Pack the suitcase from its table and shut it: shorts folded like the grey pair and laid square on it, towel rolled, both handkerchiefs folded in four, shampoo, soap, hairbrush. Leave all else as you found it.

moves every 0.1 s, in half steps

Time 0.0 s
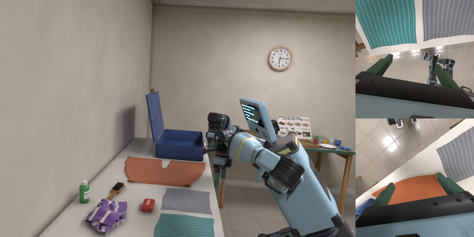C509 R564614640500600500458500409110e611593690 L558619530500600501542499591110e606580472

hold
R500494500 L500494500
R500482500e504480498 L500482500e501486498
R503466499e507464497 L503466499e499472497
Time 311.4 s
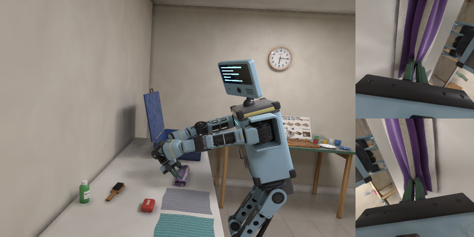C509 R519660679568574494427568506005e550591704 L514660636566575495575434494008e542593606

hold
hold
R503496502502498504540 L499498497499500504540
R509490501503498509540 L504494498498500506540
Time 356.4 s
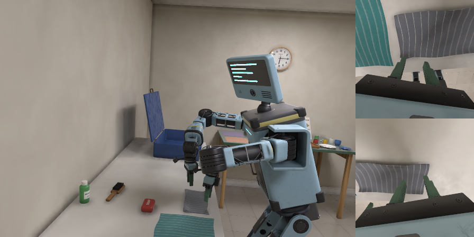C509 R529651598508600500481502598045e551563662 L549652555492600501539502592045e539576481

R482506469502528497500 L495506528503470502500
R483508464501528498500 L496506531502470504500
R487512458501528498500 L500508536501470503500
R491512453501526498500 L500510543502474501500
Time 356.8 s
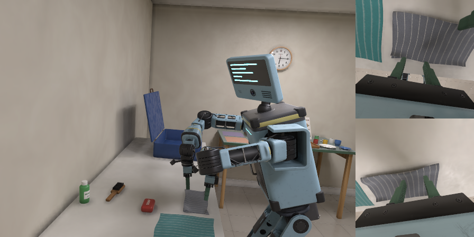C509 R526654589510599499505500600045e549565654 L549654563490600500514501599045e538580488

R491516438501516498500 L503516560502484501500
R492522430 L505522571e490520575
R497534450 L504534548
R499540483 L499540516
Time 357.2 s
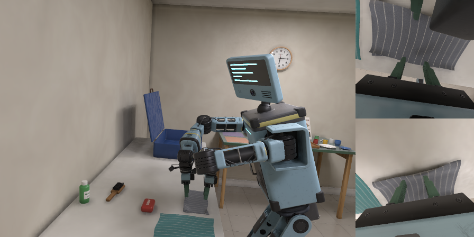C509 R525660577511599499509500600045e547571641 L549660575490599500509501600045e536585501

R501528498 L499528502
hold
hold
L501500498
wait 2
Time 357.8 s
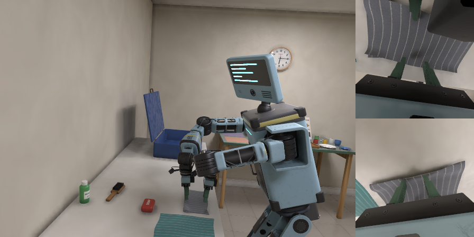C509 R525662577511599499509500600045e547573641 L549662575490599501509500600045e537587501

R500506500 L499506502
R500510500 L499512502
R500514500 L499514502
R500514500 L498512503
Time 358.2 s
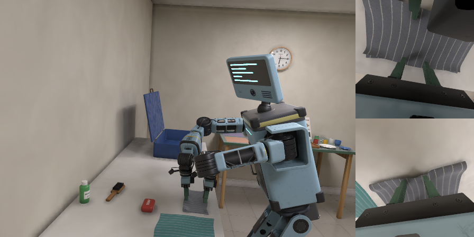C509 R524663577510599499509500600045e547574640 L549664575490599501509500600045e537589502

R503516499 L498512503
R501512498 L498510503
R500508500 L499508502
hold
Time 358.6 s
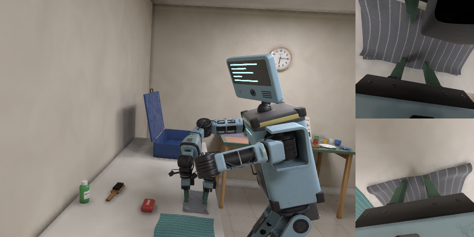C509 R525666577510599499509500600045e547576640 L549666576490599501509500600045e537590502

hold
R500504500500500500490 L498506499500500500490
R500504500500500500490 L498506499500500500490
R502504501500500500490 L498504499500500500490
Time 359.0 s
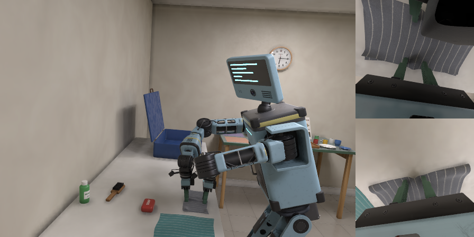C509 R525666577510599499509500600035e547576640 L549666576490599501509500600035e537590502

R502504501500500500490 L499504497500500500490
R499504502501500498490 L499506497500500500490
R499504502
R499504502500500500497 L500506500498500499497
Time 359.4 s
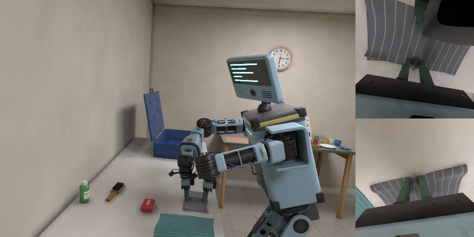C509 R525666577511599499509500600023e547576640 L549666575490599502510499600024e537590502

hold
hold
hold
R499504502500500500490 L498504499500500500490
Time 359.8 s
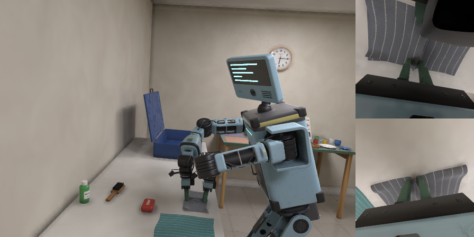C509 R525666577510599499509500600021e547576640 L549666576490599501510500600021e537590502

R499504502500500500490 L498504499500500500490
R499504502502500501495 L501506498499498502494
R499504502503500499495 L501506498499498502494
L501504498500500500500
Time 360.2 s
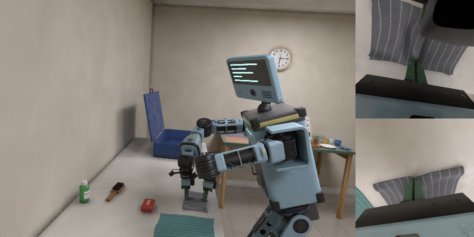C509 R525666577510599499509500600003e547576640 L548666576489599501509500600003e537590503

R500504500500500500495
hold
hold
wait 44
R499494502 L500494500
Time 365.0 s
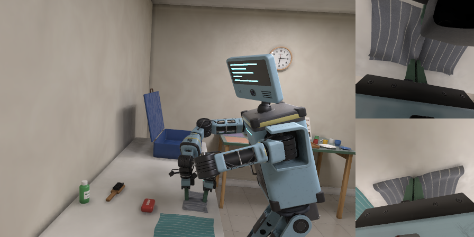C509 R525666577510599499509500600002e547576640 L548666576489599501509500600003e537590502

R499480502 L500480500
R498462499 L498464499e492474497
R500452500 L501452498e492466497
R500448500 L503448499e493468496
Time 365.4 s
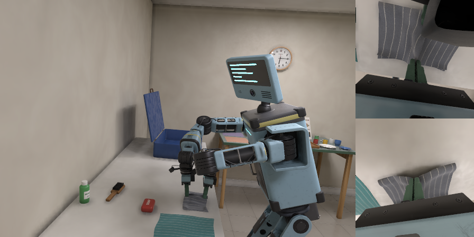C509 R525659577510599499509500600002e547571642 L548659575489599501509500600003e536585502

R500448500 L502450501
R500460500 L500460500
R500472500 L500470500
R500486500 L500486500
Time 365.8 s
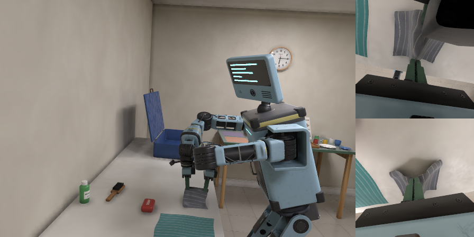C509 R525650577510599499509500600002e547565643 L549650575489599501509500600003e535580501

L500496500
hold
hold
hold
R500490500 L500490500
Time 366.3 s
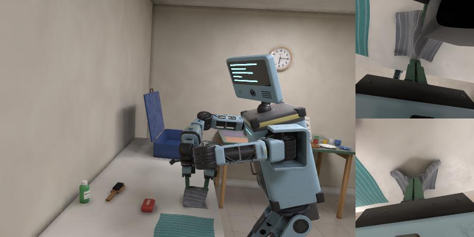C509 R525649577510599499509500600002e547565643 L548649575489599501509500600003e535580501

R498478499 L500478500
R498464499 L500466500
R500456500e502468504 L502456501
R500450500 L502450501
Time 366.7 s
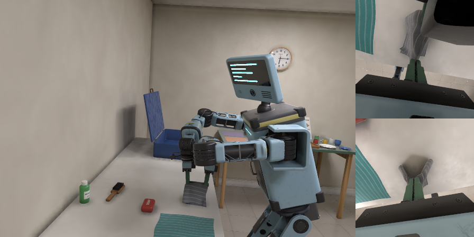C509 R525640577510599499509500600002e547560644 L548641575489599501509500600003e535576501

R500452500 L500452500
R500452500 L500452500e498466496
R500452500 L500452500
R498452499 L500452500
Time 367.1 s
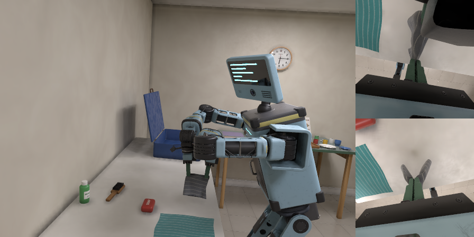C509 R525630577510599499509500600002e548554646 L548630575489599501509500600003e534569500

R500454500 L500452500
R499450502 L500452500
R499450502 L502450501
R500452500 L502452501
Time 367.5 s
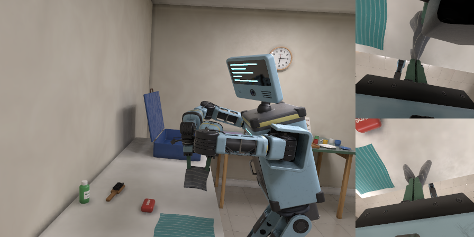C509 R525619577510599499509500600002e549549647 L548619575489599501509500600003e534564500

R499454497 L500454500
R498462499 L500462500
R500474500 L500472500
R499488502 L500486500
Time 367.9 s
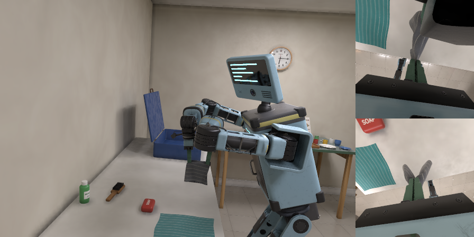C509 R525612577510599499509500600002e550545647 L548612575489599501509500600003e535559500

L500496500501502498500
R498500499
L500500500500500500500
R500500500
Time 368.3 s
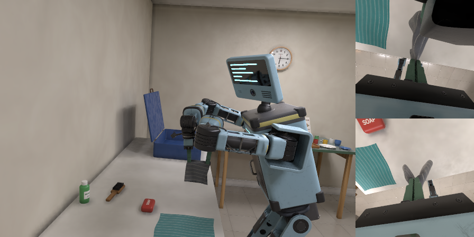C509 R525611577510599500509500600002e551544647 L548612575490599501509500600003e535559499

hold
hold
hold
hold
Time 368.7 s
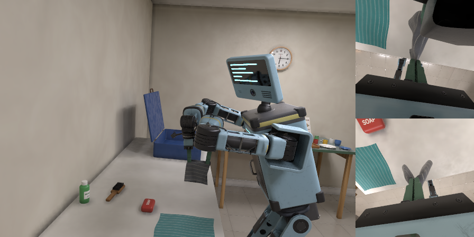C509 R525611577510599499509500600002e551544647 L548612575489599501509500600003e535559500

hold
hold
hold
hold
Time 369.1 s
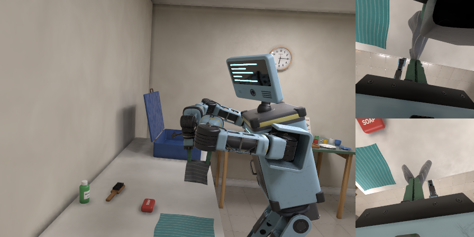C509 R525611577510599499509500600002e551544647 L548612575489599501509500600003e535559500

hold
hold
R500490500 L500492500e501488498
R500480500 L500480500
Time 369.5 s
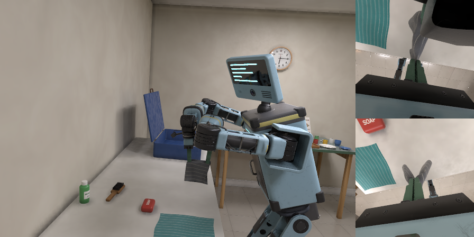C509 R525610577510599499509500600002e551544647 L548611575489599501509500600003e535558500

R500466500 L500466500
R500458500498500499500 L503458499
R498454499 L500454500
R499456502 L500456500
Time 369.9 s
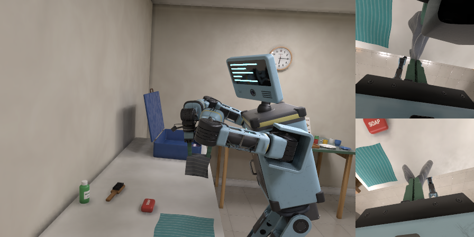C509 R525601577511599499509500600002e552540647 L548601575489599501509500600003e535553499

R500464500 L502466501
R500474500 L500474500
R498488499 L500486500
hold
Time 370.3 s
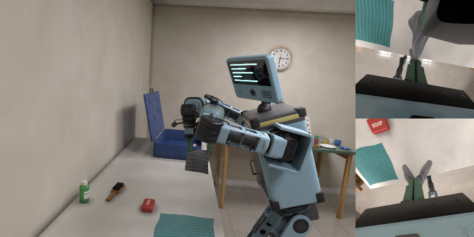C509 R525596577511599499509500600002e553538647 L548597575489599501509500600003e536550500

hold
hold
hold
hold
B500498500
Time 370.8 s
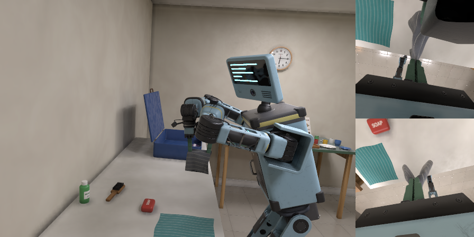C509 R525596577511599499509500600002e553538647 L548597575489599501509500600003e536550500

B500497500
B500496500
B501495500
B501493500
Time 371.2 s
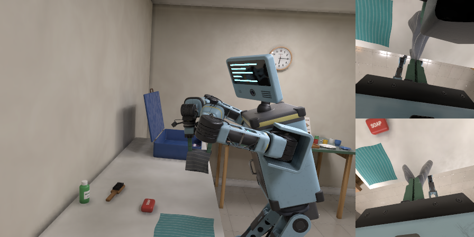C509 R525596579511599499509500600002e553538649 L549597577489599501509500600003e536550501

B500492500
B500491500
B501489500
B501488500
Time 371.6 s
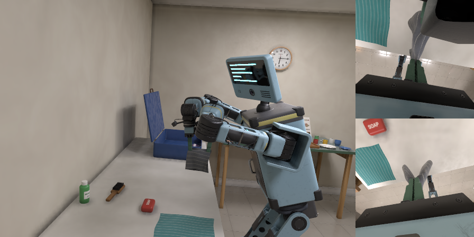C509 R525596583511599499509500600002e553538653 L549597581489599501509500600003e536550506

B501487500
B501486500
B501485500
B501484500
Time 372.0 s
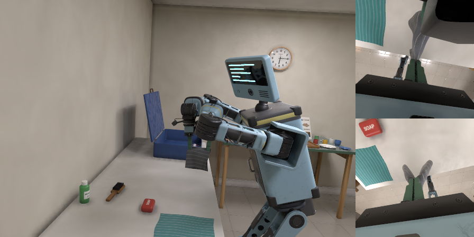C509 R525596589511599499509500600002e553538659 L549597587489599501509500600003e536550512

B501482500
B501481500
B502480500
B502479500
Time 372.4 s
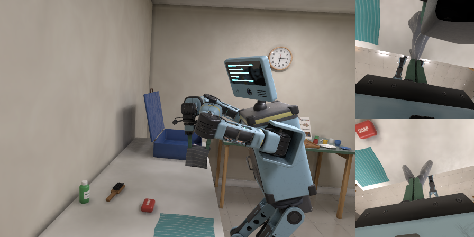C509 R526596597511599499509500600002e553538667 L549597596489599501509500600003e537550520

B501478500
B501477500
B502476500
B502474500
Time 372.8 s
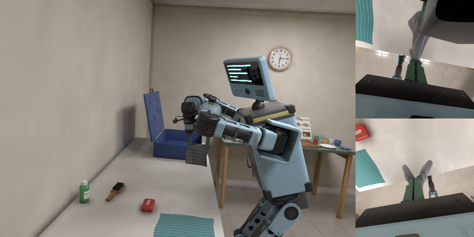C509 R526596606511599499509500600002e554538677 L550597604489599501509500600003e537550530

B502474500
B502473500
B502472499
B502471500
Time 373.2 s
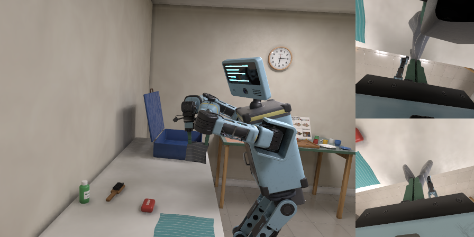C509 R526596618511599499509500600002e554538689 L550597616489599501509500600003e537550542

B502470500
B502469500
B502468500
B502467500
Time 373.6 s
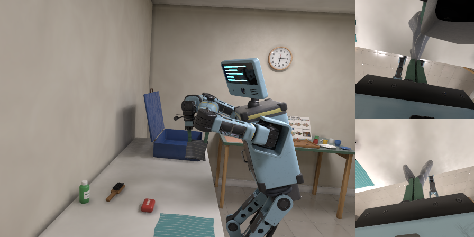C509 R527596633511599499509500600002e555538703 L550597631489599501509500600003e538550556

B502467500
B502466500
B503465500
B503464500
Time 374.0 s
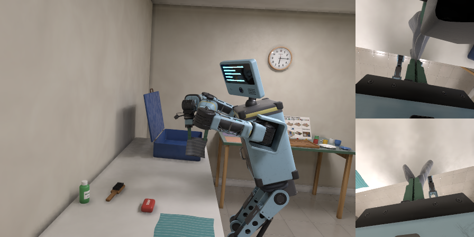C509 R527596648511599499509500600002e555538718 L551597646489599501509500600003e538550571

B503464500
B502463500
B502462499
B502462499
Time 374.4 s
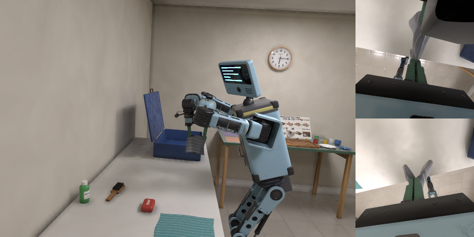C509 R528596664511599499509500600002e556538734 L551597663489599501509500600003e539550587

B503462500
B503461500
B503461500
B503461500
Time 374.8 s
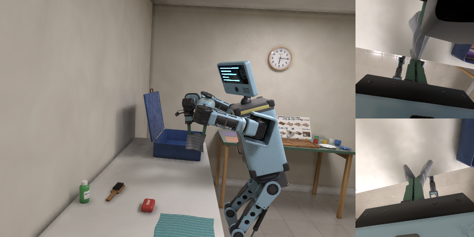C509 R528596679511599499509500600002e557538751 L552597678489599501509500600003e539550604

B503460500
R500500500 B503460500
B503460500
B502459500
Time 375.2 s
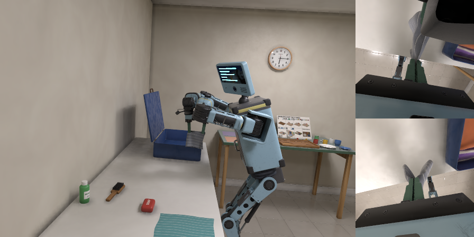C509 R529596699511599499509500600002e557538769 L553597697489599501509500600003e540550622

B502459500
B503459500
B503459500
B503459500
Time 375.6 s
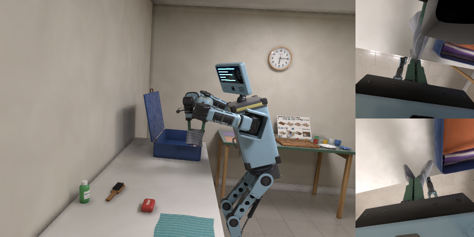C509 R530596718511599499509500600002e558538787 L553597716489599501509500600003e541550640

B503460500
B503459500
B503459500
B503459500
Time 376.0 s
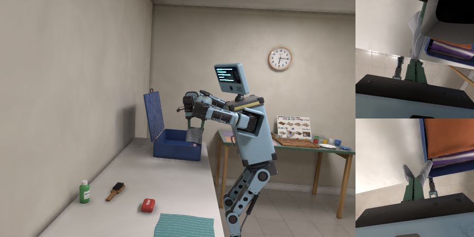C509 R530596736511599499509500600002e558538806 L554597734489599501509500600003e541550658

B502460500
B502460500
B503460499
B503459499
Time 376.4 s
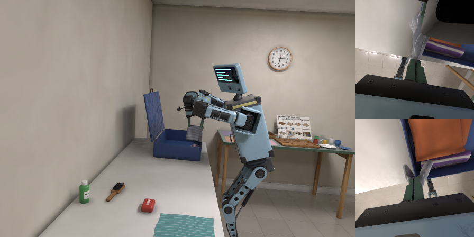C509 R531596751511599499509500600002e559538823 L555597749489599501509500600003e542550676

B503460500
B503460500
B503461500
B502462500
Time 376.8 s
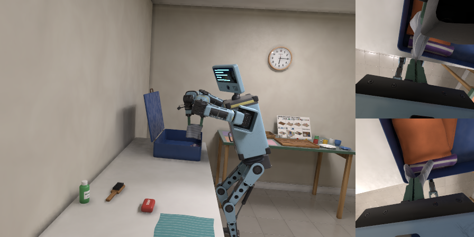C509 R532596771511599499509500600002e560538841 L555597769489599501510500600003e543550694

B502462500
B503462500
B503463500
B503463500
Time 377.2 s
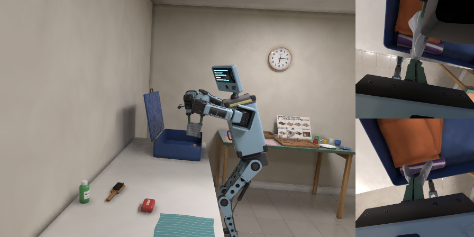C509 R532596788511599499509500600002e561538858 L556597786489599501510500600003e543550710

B502464500
B502465500
B502465500
B503465500
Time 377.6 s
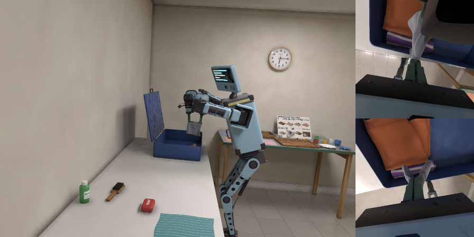C509 R533596804511599499509500600002e561538873 L557597802489599501510500600003e544550726

B503467500
B502468500
B502468500
B502469500
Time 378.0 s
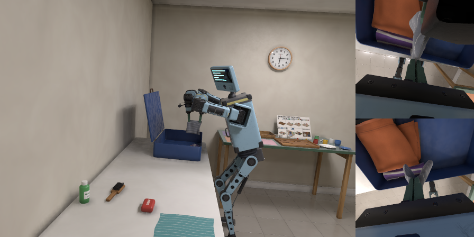C509 R534596818511599499509500600002e562538888 L557597816489599501510500600003e544550741

B502470500
B502471500
B502472500
L501500498 B502473499
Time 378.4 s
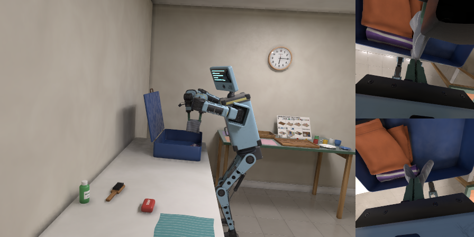C509 R534596831511599499509500600002e562538901 L558597829489599501510500600003e545550753

B502474499
B502474500
B501475500
B501476500
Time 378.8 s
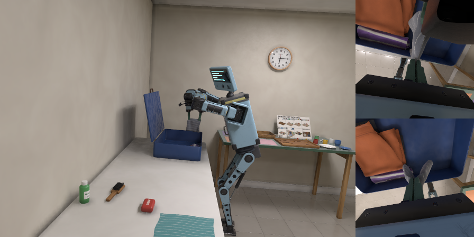C509 R535596843511599499509500600002e563538912 L558597841489599501510500600003e545550765

B502478500
B502479500
B501480500
B501481500
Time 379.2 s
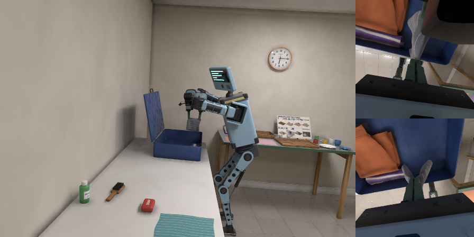C509 R535596852511599499509500600002e563538922 L558597850489599501510500600003e546550774

B501482500
B501483500
B501485500
B501486500
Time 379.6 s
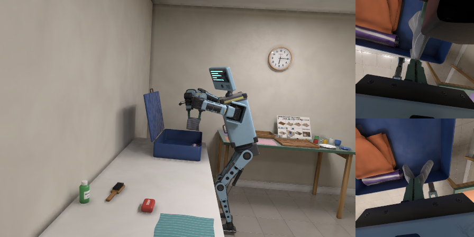C509 R535596860511599499509500600002e564538929 L559597858489599501510500600003e546550782

B501487500
B501488500
B501490500
B501491500
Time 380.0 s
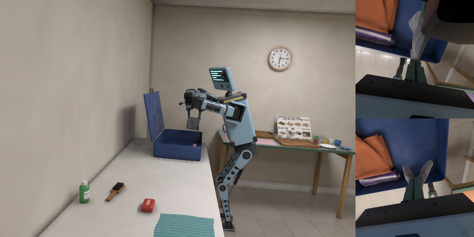C509 R536596865511599499509500600002e564538934 L559597863489599501510500600003e546550787

B501492500
B500493500
B500494500
B500496500
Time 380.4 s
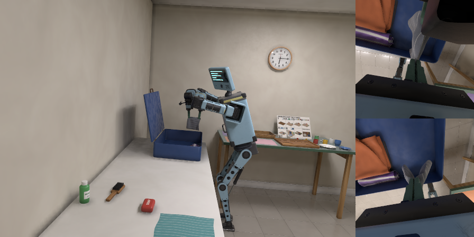C509 R536596868511599499509500600002e564538938 L559597866489599501510500600003e546550790

B500497500
hold
hold
hold
